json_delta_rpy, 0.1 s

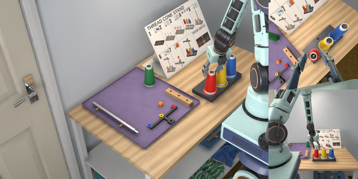R 398 -213 149, 30 -18 -94, -49 -87 1, 58. Base. Camera -394 1028 1287, 56 -52 -65, -72 -69 -7

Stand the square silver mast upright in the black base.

{"arm": {"position": {"x": 2.8, "y": 5.7, "z": 5.7}, "rotation": {"roll": 0.0, "pitch": 0.0, "yaw": 0.3}, "grip": 0.23}}
